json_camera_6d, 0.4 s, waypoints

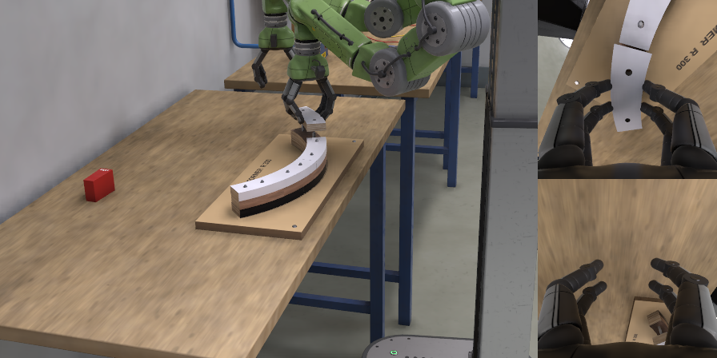R 26 -260 2239, 5 93 37, 98 2 -18, 66, tips 18 -41 147, 18 41 147, -18 41 146, -18 -40 146. L 95 -151 1987, 4 93 37, -96 14 -25, 37, tips 19 26 146, 18 -27 146, -18 -27 146, -18 26 146. Base. Camera 710, -5 -93 -37
{"right": {"position": [0.026, -0.260, 2.239], "rotation": [0.169, -0.375, 0.911, 0.984, 0.019, -0.175], "gripper": 0.066, "thumb": [0.018, -0.041, 0.147], "index": [0.018, 0.041, 0.147], "middle": [-0.018, 0.041, 0.146], "ring": [-0.018, -0.040, 0.146]}, "left": {"position": [0.095, -0.151, 1.987], "rotation": [0.282, 0.343, -0.896, -0.958, 0.143, -0.247], "gripper": 0.037, "thumb": [0.019, 0.026, 0.146], "index": [0.018, -0.027, 0.146], "middle": [-0.018, -0.027, 0.146], "ring": [-0.018, 0.026, 0.146]}, "base": [0.000, 0.000, 0.000]}

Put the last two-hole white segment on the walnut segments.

{"right": {"position": [0.026, -0.260, 2.239], "rotation": [0.169, -0.376, 0.911, 0.984, 0.019, -0.175], "gripper": 0.066, "thumb": [0.018, -0.041, 0.147], "index": [0.018, 0.042, 0.147], "middle": [-0.018, 0.041, 0.147], "ring": [-0.018, -0.041, 0.147]}, "left": {"position": [0.094, -0.136, 1.992], "rotation": [0.274, 0.343, -0.899, -0.961, 0.141, -0.239], "gripper": 0.022, "thumb": [0.019, -0.001, 0.134], "index": [0.018, 0.011, 0.128], "middle": [-0.018, 0.012, 0.128], "ring": [-0.018, -0.012, 0.128]}, "base": [0.000, 0.000, 0.000]}
